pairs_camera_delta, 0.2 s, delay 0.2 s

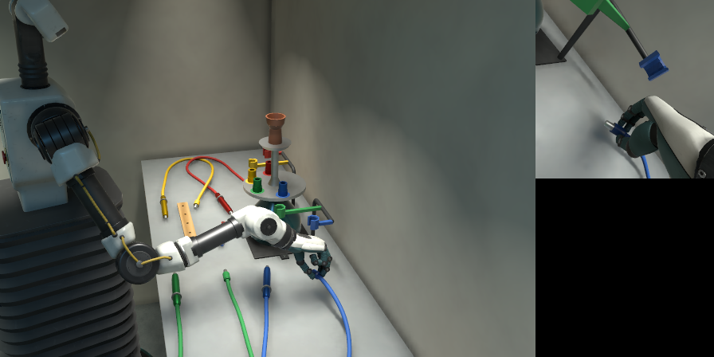R 128 248 1407, 27 91 30, 88 -36 30, 11, tips 15 34 124, 23 61 126, 5 59 126, -10 40 58, -21 40 53. Base. Camera 922, 1 -90 -44

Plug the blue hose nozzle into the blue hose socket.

position x=+30 y=-35 z=-36 rotation rx=-14.0 ry=-13.7 rz=-13.8 grip=-11 thumb thumb_x=+4 thumb_y=+27 thumb_z=-12 index index_x=-2 index_y=-15 index_z=-6 middle middle_x=-1 middle_y=-16 middle_z=-8 ring ring_x=+0 ring_y=+2 ring_z=-3 little little_x=+0 little_y=+1 little_z=-1 | base forward=+0 left=+0 turn_left=+0.0
